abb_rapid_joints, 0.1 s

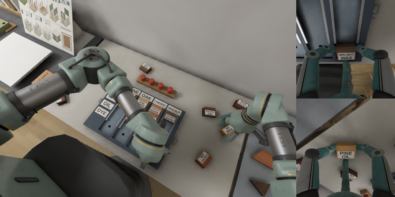R joints 77 39 -82 69 -132 103 52, 594 -315 22, 0 0 -100, -58 82 0, 51, tips 0 -34 147, 31 19 147, -26 15 146. L joints 81 -2 -96 110 -133 105 26, 319 -100 38, -2 -1 -100, 60 -80 0, 49, tips 0 38 147, 30 -18 146, -21 -11 145. Torso joints 390. Base. Camera 253 -149 655, 37 28 -88, 58 -81 -2
T_ROB_R: MoveAbsJ [76.8,39.2,-82.5,69.3,-131.8,103.5,52.2], vmax, fine, tool0;
T_ROB_R: g_MoveTo 51.4;
T_ROB_R: Set_thumb [0.0,-34.5,147.4];
T_ROB_R: Set_index [30.7,19.3,147.5];
T_ROB_R: Set_middle [-26.4,15.1,146.3];
T_ROB_L: MoveAbsJ [80.9,-2.2,-96.2,109.9,-133.1,104.7,26.3], vmax, fine, tool0;
T_ROB_L: g_MoveTo 49.0;
T_ROB_L: Set_thumb [0.0,37.7,147.1];
T_ROB_L: Set_index [30.4,-18.3,146.0];
T_ROB_L: Set_middle [-21.5,-11.4,144.8];
Set_torso [389.7];
Set_base [0.0,0.0,0.0];

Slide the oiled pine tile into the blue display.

T_ROB_R: MoveAbsJ [76.7,39.2,-82.5,69.3,-131.7,103.4,52.2], vmax, fine, tool0;
T_ROB_R: g_MoveTo 33.9;
T_ROB_R: Set_thumb [0.0,-30.5,145.4];
T_ROB_R: Set_index [25.7,15.3,145.5];
T_ROB_R: Set_middle [-24.4,14.1,145.3];
T_ROB_L: MoveAbsJ [80.9,-2.1,-96.2,109.6,-132.9,104.7,26.1], vmax, fine, tool0;
T_ROB_L: g_MoveTo 55.7;
T_ROB_L: Set_thumb [0.0,40.7,147.1];
T_ROB_L: Set_index [34.4,-20.3,146.0];
T_ROB_L: Set_middle [-25.5,-14.4,144.8];
